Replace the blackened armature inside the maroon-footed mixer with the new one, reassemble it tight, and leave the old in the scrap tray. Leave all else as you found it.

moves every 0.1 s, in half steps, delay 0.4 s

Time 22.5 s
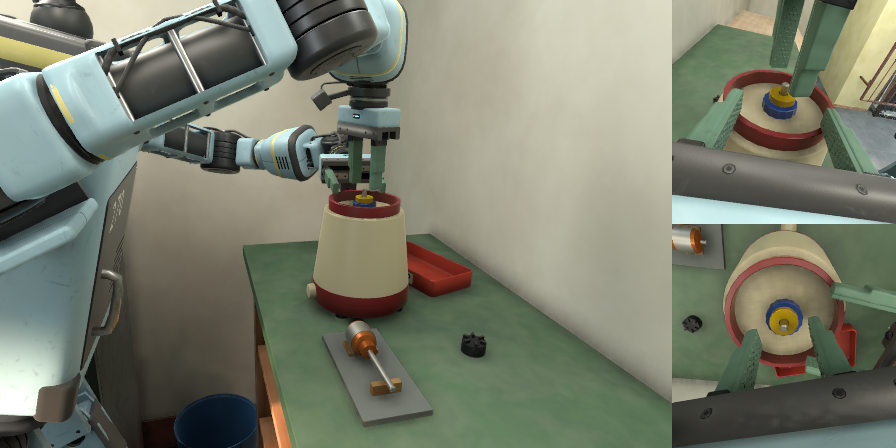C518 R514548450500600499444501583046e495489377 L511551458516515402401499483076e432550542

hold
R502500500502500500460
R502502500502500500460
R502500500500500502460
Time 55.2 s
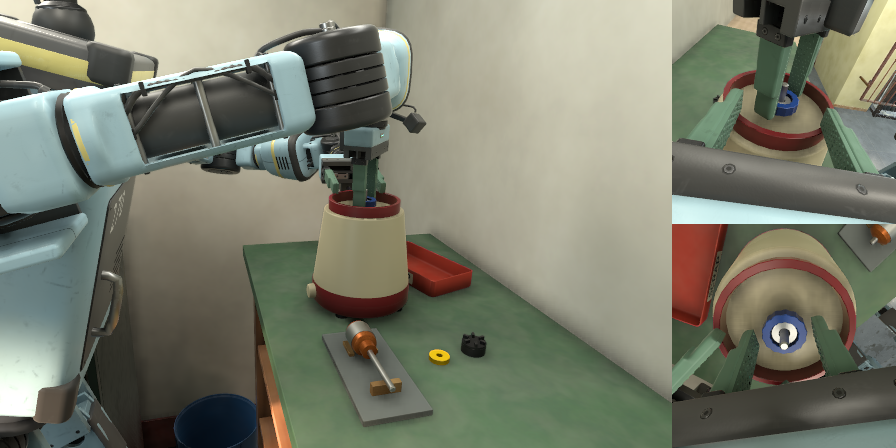C518 R514555451500600500456500410052e501503375 L511551458516514402401499483076e432550542

R502504500500604500500
R502502500500604500500
R502502502502594500500
R502502502500576500500
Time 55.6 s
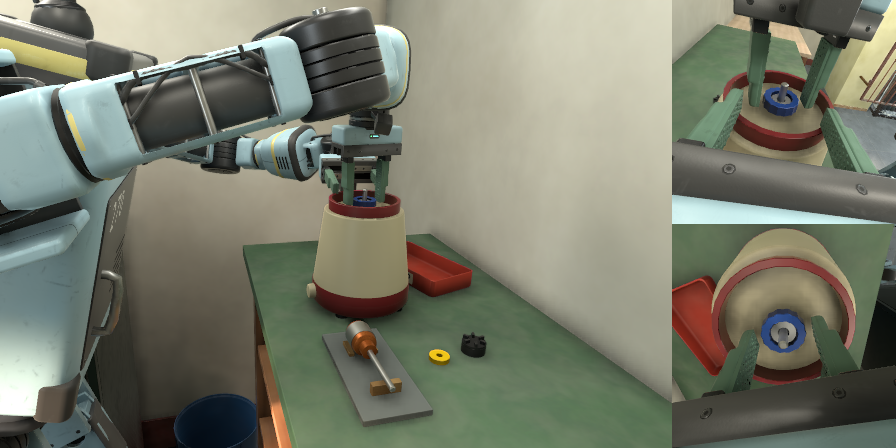C518 R514555451500600500406500466052e500500376 L511551458516515402401499483076e432550542

R502502500500552500460
R502502500500524500460
R502500500500506500460
R500500502500500500490
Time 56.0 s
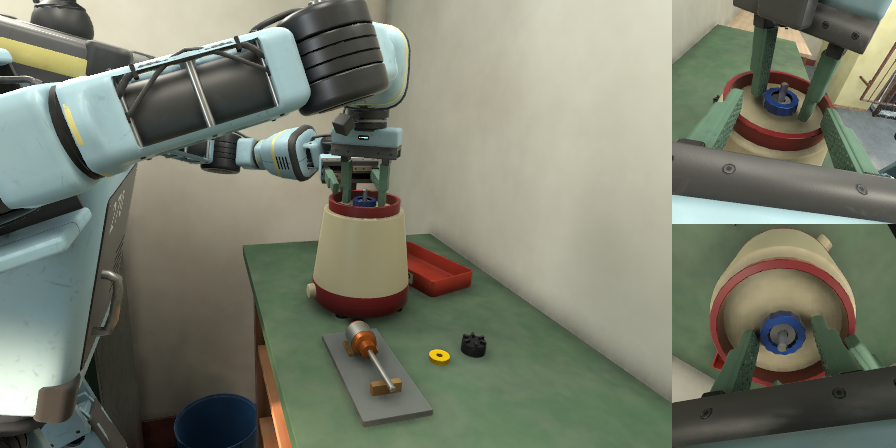C518 R514555451500600500407500536052e499498375 L511551458516514402401499483076e432550542

R500500502500486500490
R500500502500462500490
R500500502500436502500e502504500
R500500502500412500500
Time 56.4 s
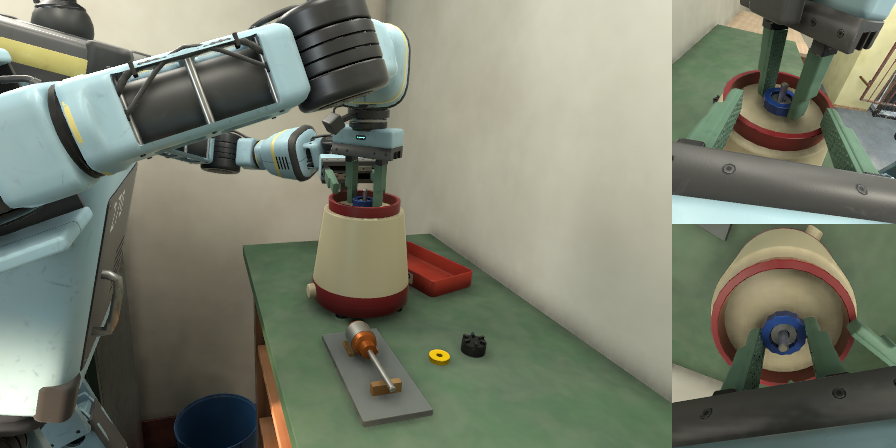C518 R514555451500600500414500552039e499497376 L511551458516514402401499483076e432550542

R500500502500400500500
R500500502500396500500
R500500502500396500500
R502500502500396500500
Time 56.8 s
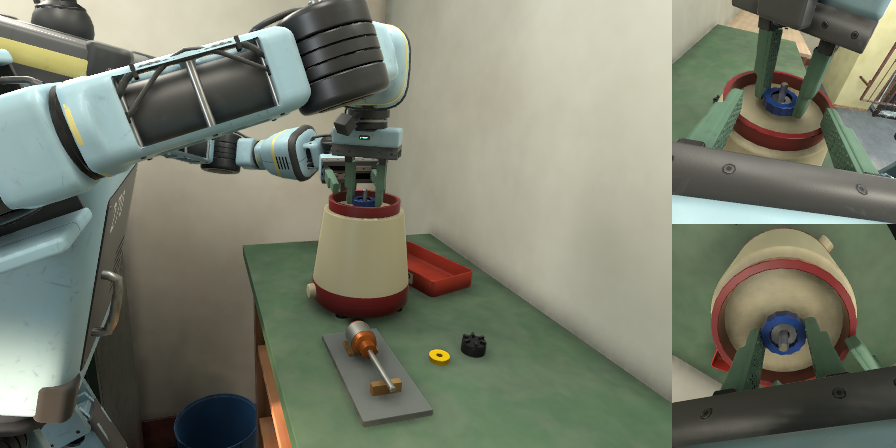C518 R514555451500600500402500520039e499498375 L511551458516514402401499483076e432550542

R502500502500396500500
R502500502500396500500
R502500502500396500500e500506502
R502500502500396500500
